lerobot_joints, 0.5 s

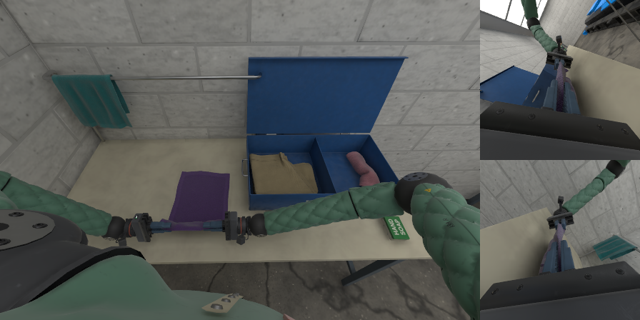R joints 65 11 -129 98 45 35 115, 389 264 96, -37 93 -1, 30 13 94, 6. L joints 42 81 -116 107 28 61 112, 336 401 96, 36 -93 -1, -31 -11 -95, 11. Torso joints 923. Base. Head 20 49. Camera 134 34 859, 61 22 -76, 34 -94 0
{"right_j1.pos": 65.1, "right_j2.pos": 11.4, "right_j3.pos": -128.8, "right_j4.pos": 97.6, "right_j5.pos": 45.2, "right_j6.pos": 34.9, "right_j7.pos": 115.3, "right_grip.pos": 5, "left_j1.pos": 42.3, "left_j2.pos": 81.0, "left_j3.pos": -116.5, "left_j4.pos": 107.4, "left_j5.pos": 28.2, "left_j6.pos": 60.5, "left_j7.pos": 111.9, "left_grip.pos": 10, "t1.pos": 922.8, "forward.pos": 0.0, "left.pos": 0.0, "turn_left.pos": 0.0, "pan.pos": 20.1, "tilt.pos": 48.8}

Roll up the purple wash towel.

{"right_j1.pos": 62.7, "right_j2.pos": 13.6, "right_j3.pos": -124.1, "right_j4.pos": 97.5, "right_j5.pos": 37.6, "right_j6.pos": 32.8, "right_j7.pos": 98.5, "right_grip.pos": 4, "left_j1.pos": 40.4, "left_j2.pos": 81.7, "left_j3.pos": -113.0, "left_j4.pos": 107.6, "left_j5.pos": 27.3, "left_j6.pos": 60.6, "left_j7.pos": 90.9, "left_grip.pos": 7, "t1.pos": 922.8, "forward.pos": 0.0, "left.pos": 0.1, "turn_left.pos": 0.0, "pan.pos": 20.1, "tilt.pos": 48.8}
